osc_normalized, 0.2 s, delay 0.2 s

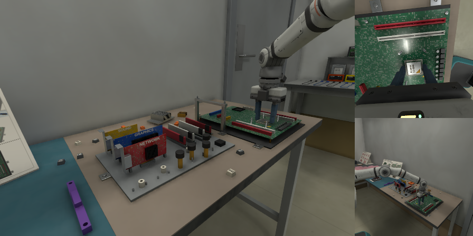R 765 -229 35, -1 0 -100, -94 -33 1, 45. Base. Camera 252 302 268, 90 -31 -32, -33 -94 -3

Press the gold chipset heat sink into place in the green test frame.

[-0.001, 0.004, 0.250, 0.000, 0.000, 0.000, 0.17, 0.000, 0.000, 0.000]
